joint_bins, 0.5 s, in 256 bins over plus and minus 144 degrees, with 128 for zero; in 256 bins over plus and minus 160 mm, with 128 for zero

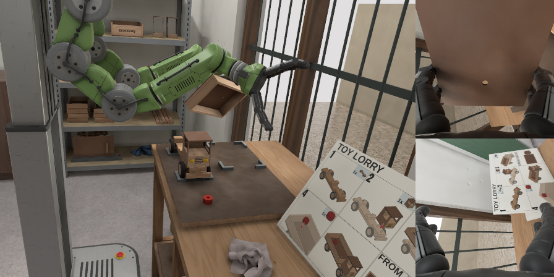R joints 3 -20 57 87 109 77 1, 587 -396 1167, 64 -72 -27, -41 -2 -91, 126, tips 18 -95 132, 18 96 133, -18 96 133, -18 -95 133. L joints 5 -7 43 79 88 -110 -1, 559 35 1050, 32 -77 -55, -55 32 -77, 126, tips 18 84 140, 18 -82 140, -18 -82 140, -18 84 140. Torso joints 787. Base. Camera 136 -1144 1364, 28 89 -36, 96 -27 8

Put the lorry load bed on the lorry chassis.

130 135 117 130 128 94 155 255 128 128 128 128 128 128 128 128 128 128 128 128 131 133 123 122 144 127 112 255 128 128 128 128 128 128 128 128 128 128 128 128 128 128 128 128
